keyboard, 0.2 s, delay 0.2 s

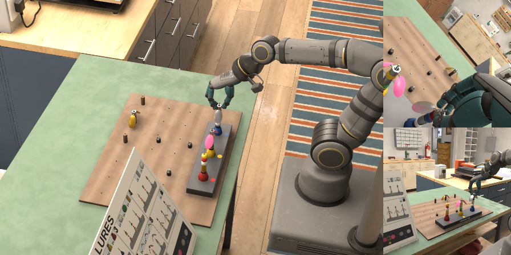R 104 1099 1303, 0 100 0, -98 0 18, 10, tips 11 28 105, 20 51 105, 5 51 105. Base. Camera 1232, 2 67 74, 100 -3 0

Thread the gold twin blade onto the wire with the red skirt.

> z13
